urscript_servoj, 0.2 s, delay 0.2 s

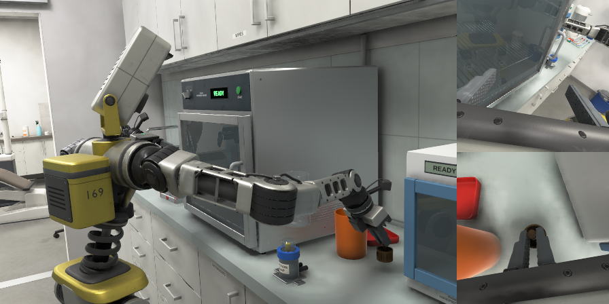R joints 19 81 -23 90 -117 56 32, 483 -565 87, 53 -23 -82, -39 -92 1, 12. L joints 23 43 14 138 -73 81 -11, 324 139 310, 26 -91 -33, -95 -29 5, 110. Torso joints 453. Base. Camera -531 -997 499, 71 69 -15, 69 -72 -6
servoj([0.3298, 1.4120, -0.3989, 1.5685, -2.0392, 0.9723, 0.5646]) # right
rq_move(227) # right
servoj([0.3932, 0.7461, 0.2387, 2.4048, -1.2682, 1.4060, -0.1875]) # left
rq_move(0) # left
set_torso([0.453])
set_base([0.000, 0.000, 0.0000])

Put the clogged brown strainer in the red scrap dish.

servoj([0.4514, 1.3540, -0.3647, 1.5458, -1.9495, 1.0966, 0.3347]) # right
rq_move(254) # right
servoj([0.3945, 0.7461, 0.2366, 2.4037, -1.2692, 1.4058, -0.1876]) # left
set_base([0.000, 0.000, 0.0001])
